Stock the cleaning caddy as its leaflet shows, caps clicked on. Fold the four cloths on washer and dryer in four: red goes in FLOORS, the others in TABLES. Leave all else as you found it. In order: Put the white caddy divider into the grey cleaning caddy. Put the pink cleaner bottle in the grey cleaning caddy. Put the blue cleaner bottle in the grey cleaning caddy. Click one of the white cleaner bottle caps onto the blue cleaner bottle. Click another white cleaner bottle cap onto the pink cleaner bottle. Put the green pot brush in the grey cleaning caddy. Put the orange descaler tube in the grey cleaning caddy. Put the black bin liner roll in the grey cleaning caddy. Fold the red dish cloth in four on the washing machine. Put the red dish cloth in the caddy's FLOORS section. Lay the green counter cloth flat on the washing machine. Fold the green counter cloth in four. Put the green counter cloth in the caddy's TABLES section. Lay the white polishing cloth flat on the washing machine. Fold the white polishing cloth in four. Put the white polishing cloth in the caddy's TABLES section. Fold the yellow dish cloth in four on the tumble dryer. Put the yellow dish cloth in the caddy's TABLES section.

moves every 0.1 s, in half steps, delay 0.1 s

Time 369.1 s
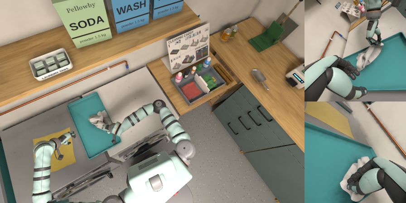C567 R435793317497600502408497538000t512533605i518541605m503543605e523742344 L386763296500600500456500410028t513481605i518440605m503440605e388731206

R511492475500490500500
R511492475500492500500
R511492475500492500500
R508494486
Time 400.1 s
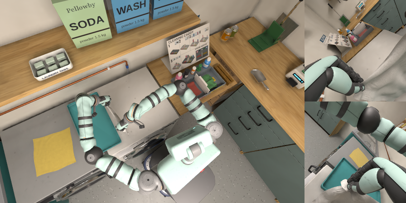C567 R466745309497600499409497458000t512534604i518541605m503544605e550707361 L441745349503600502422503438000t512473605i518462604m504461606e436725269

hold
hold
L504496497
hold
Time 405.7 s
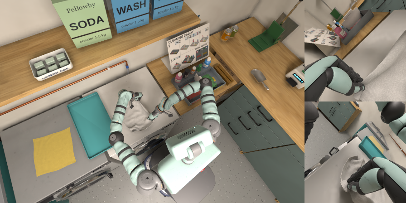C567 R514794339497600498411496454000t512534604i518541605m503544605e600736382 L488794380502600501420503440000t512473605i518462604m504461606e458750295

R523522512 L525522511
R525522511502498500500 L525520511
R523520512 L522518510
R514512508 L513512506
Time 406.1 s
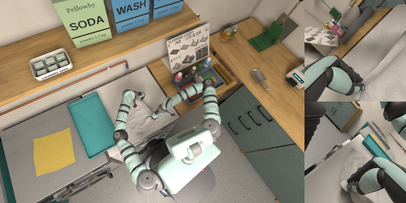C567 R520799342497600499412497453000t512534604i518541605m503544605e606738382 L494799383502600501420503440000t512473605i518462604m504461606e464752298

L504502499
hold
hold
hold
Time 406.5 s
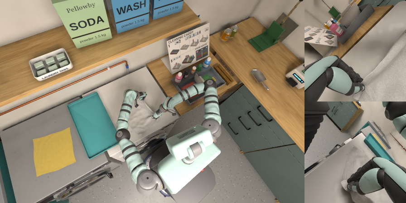C567 R521801344497600499412497453000t512534604i518541605m503544605e608739381 L495801384502600502420503440000t512473605i518462604m504461606e466753299

hold
R499496496
R497496494 L499494496
hold
R499498496
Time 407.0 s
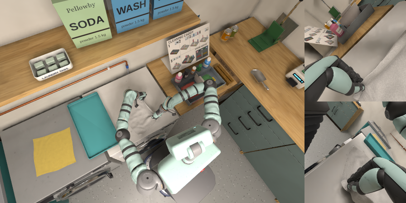C567 R521801343497600499412497453000t512534604i518541605m503544605e608739381 L495801384502600502420503440000t512473605i518462604m504461606e466753299

hold
hold
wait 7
R502500498500498500500 L501500496500502500500
R504504499500496500500 L504504497
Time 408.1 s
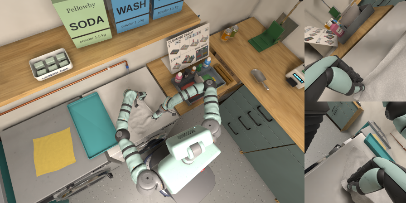C567 R521801343497600499412497452000t512534604i518541605m503544605e608739381 L495801384502600502420503440000t512473605i518462604m504461606e466753299

R504506499500496500500 L504506499500502500500
R504506499500496500500 L504506499500502500500
R502506498500496500500 L501506496
R499506496 L499506494502502500500
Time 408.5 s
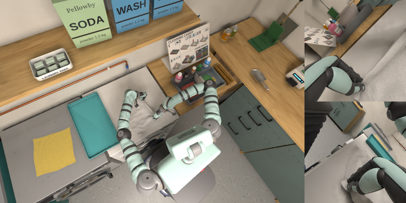C567 R522803344497600499414497450000t512534604i518541605m503544605e608740381 L496803385502600501419503442000t512473605i518462604m504461606e468754300

R497506494500498500500 L497504494502504500500
R497506496 L497504494
R499502496500498500500 L499502496
hold
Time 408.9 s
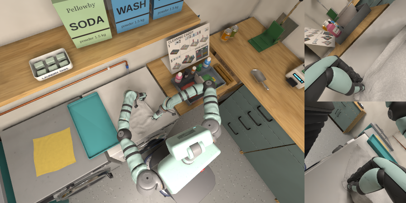C567 R521805344497600498414496448000t512534604i518541605m503544605e608741381 L496805384502600502418503443000t512473605i518462604m504461606e469755300

R500498498
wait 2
R502498498t502506498i499497499m500500499 L502498498t502489497i500501499m499501499
R504498499t501495500i500509501m500509501 L504498499t501500499i501489503m499489501
R504498499t501484500i500517501m500514500 L504498499t501510499i501478502m499482500
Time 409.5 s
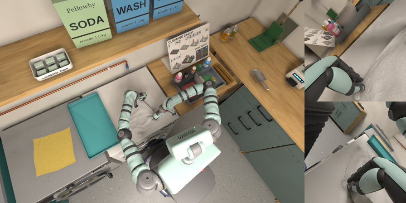C567 R522805344497600498415496448000t512534604i518542605m503545605e608741381 L496805385502600502418503443000t512473605i518462604m504460606e469755300

R504498499t501481500i500520500m501518500 L506496501t501513499i501476502m500480500
R506498501i500520498 L506496501t500515500i499481500m501484499
R506498501i500516497 L504498499t500507500i499485497m501489499
R504498499t500497500i500505499m500503500 L504496499t500502500i499493498m500495500
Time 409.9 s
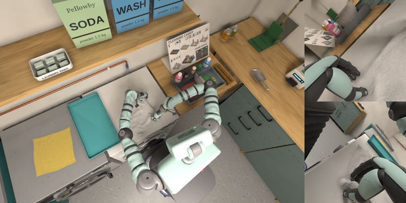C567 R523805344497600498415496448034t513516604i518562605m504562605e609741381 L497805385502600502418503443033t513485604i518439606m504439605e471754301

R504498499 L504496499i500497499
R506498499i500497501 L504496499i500501501
R506496499 L506496501i500502501
R506496501 L506496501
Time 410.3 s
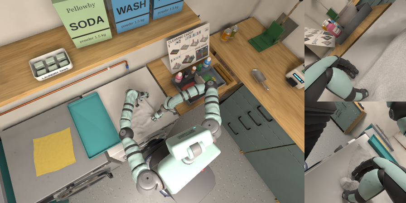C567 R524805345497600498415496448037t513514604i518564605m504564605e610741381 L498805386502600502418503443038t513486604i518434605m503436605e472754302

L506496499
R502498498 Li500501500
R502498498
hold
hold
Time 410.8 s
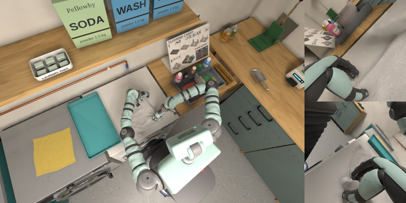C567 R525805345497600498415496448037t513514604i518564605m504564605e611740381 L499805387502600502418503443037t513485604i518436605m503436605e473754302

R500492498499500504500
R502486500495500507500
R502486500496500509500
R502486498496500509500
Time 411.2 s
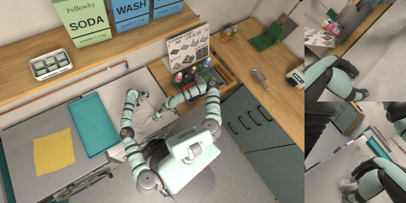C567 R525803346493600496415492448037t513514604i518564605m504564605e613740380 L499805387502600502418503443037t513485604i518436605m503436605e473754302

R500486498494500509500
R500486498494500509500
R495492495
R486496491
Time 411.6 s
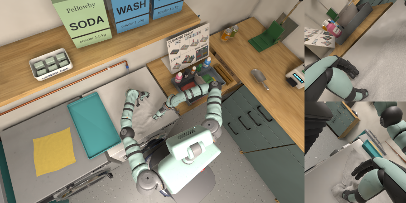C567 R525801346487599492416484449037t513514604i518564605m504564605e617740379 L499805387502600502418503443037t513485604i518436605m503436605e473754302

R482500489
R484500491
R491502494
R497504494
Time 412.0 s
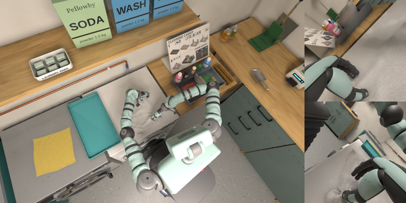C567 R522802344487599492416484449037t513514604i518564605m504564605e614742380 L499805387502600502418503443037t513485604i518436605m503436605e473754302

R499506496
R499506496
R499506496
R501506496
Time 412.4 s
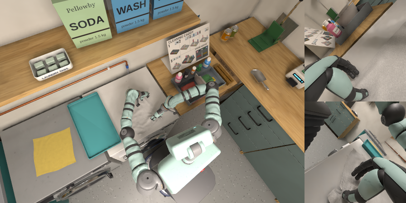C567 R521803344487599492416484449037t513514604i518564605m504564605e613743380 L499805387502600502418503443037t513485604i518436605m503436605e473754302

R506502499
R508498500
R510498500
R511498502
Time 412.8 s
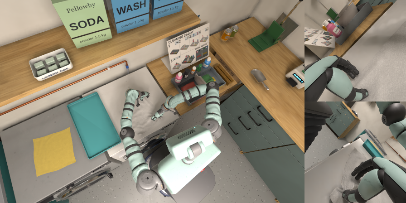C567 R523804345487599492416484449036t513515604i518564605m504564605e614743380 L499805387502600502418503443037t513485604i518436605m503436605e473754302

R511498502
R510498500
R510498500
R511498502
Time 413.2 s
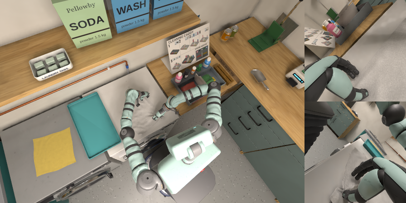C567 R525804345487599492416484449036t513515604i518564605m504564605e616743379 L499805387502600502418503443037t513485604i518436605m503436605e473754302

R511498502
R510498500
R506498499
hold
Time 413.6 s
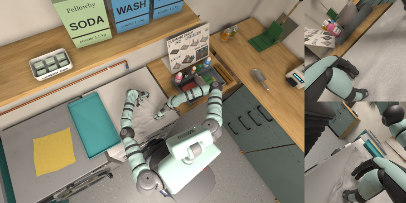C567 R527804346487599492416484449036t513516604i518564605m504564605e619742379 L499805387502600502418503443037t513485604i518436605m503436605e473754302

hold
R500488498 L499488496
R500478498 L501478496
R499476496 L501474496
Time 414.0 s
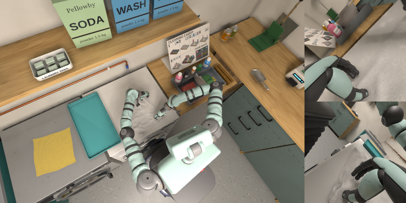C567 R527803347487599492416484449036t513515604i518564605m504564605e619742379 L499804387502600502418503443037t513485604i518436605m503436605e473754302

R501478494 L499476496
R499484496 L501482496e503486506
Le505490505
L499496496500500500500
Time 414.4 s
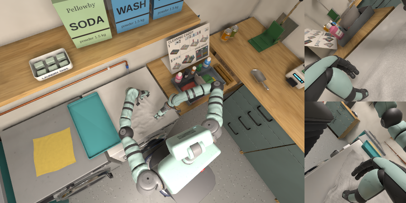C567 R527799346487599492416484449036t513515604i518564605m504564605e620739379 L499800387502600502418503443037t513485604i518436605m503436605e472751302

hold
hold
R496488503500512498500t500497500i500503500m500503500 L488486480500486500500t500503500i500497500m500497500
R494480509501524496500t500493500i500507500m500507500 L477476464500470500500t500507500i500493500m500493500
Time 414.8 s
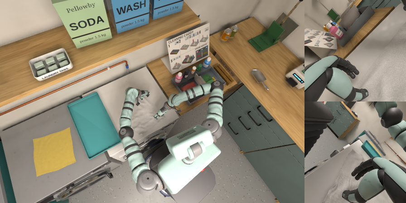C567 R527799347487599492415485450037t513515604i518564605m504564605e620739379 L499800387502600502419503442037t513485604i518436605m503436605e472751303

R492478510501528496500 L473472454500464500500m500494500
R492476510501528496500 L475474454500464500500
R494476511501528496500 L477474456500466500500
R494478513501528496500 L477474458500466498500e450468461
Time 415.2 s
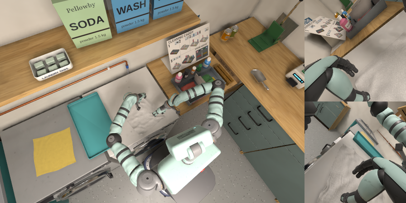C567 R526795350489599495406488469049t512509604i518570605m504570605e620735379 L492795378501600502437502422049t513492604i518430605m503430605e455749292

R494478513501528496500 L475476458498464498500
R494478511501528496500 L475476458498464498500
R492478512501528496500 L475474458500466498500
R492476512501528496500 L475474456500466500500
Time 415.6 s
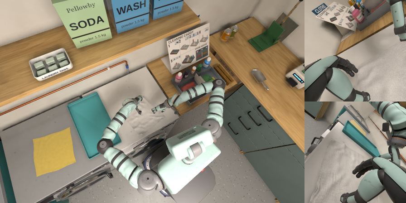C567 R525791353492600498401491490050t512508604i518570605m504571605e620734379 L487790369501600503460503408050t513492604i518430605m503430605e444742282

R492476512503528495500 L473474456498464500500
R492480512503528495500 L476476460498464500500
R492486512500528498500e480490504 L483484465498466500500
R490490512500528498500e481494506 L492492467500468500500
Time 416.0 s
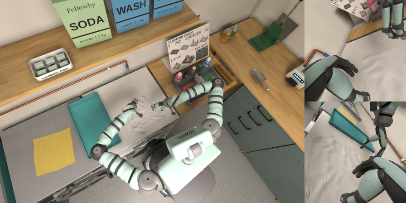C567 R523786357495600501401495511050t512508604i518570605m504571605e617732380 L482785360500600503486502401050t513492604i518430605m503430605e438736274

R489494514500528498500 L496496468500468498500
R489494514500528500500 L496496468500468498500
R488494512500528500500 L496496468498468500500
R488494512500528498500 L494496469498468500500
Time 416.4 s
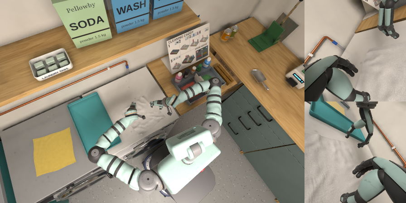C567 R520786360496600501405496532050t512508604i518570605m504571605e613732381 L480785353500600502511502401050t513492604i518430605m503430605e436733271

R488494512500528498500 L494494471500468500500
R488494512500528500500 L496494470500470500500
R488494512502528500500 L496496468500470500500
R490494512502528498500 L496496468498468500500
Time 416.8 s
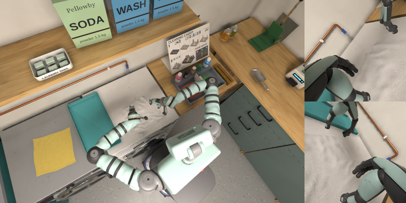C567 R517785364497600501415497552050t512508604i518570605m504571605e607732382 L479784347500600502534502406050t513492604i518430605m503430605e435731270

R490494512500528498500 L494496469498468500500
R488494512500528500500 L494496469500468500500
R489494514500528500500 L496496468500468500500
R490494512500526500500 L497496472500470500500
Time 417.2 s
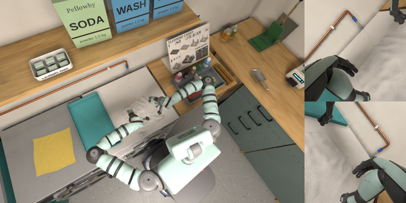C567 R515784367498600501428498569050t512508604i518570605m504571605e601731382 L477784340499600502556502417050t513492604i518430605m503430605e436728270

R493494505500516500500 L499496482498482500500
R498496500
hold
R502496498502500500500
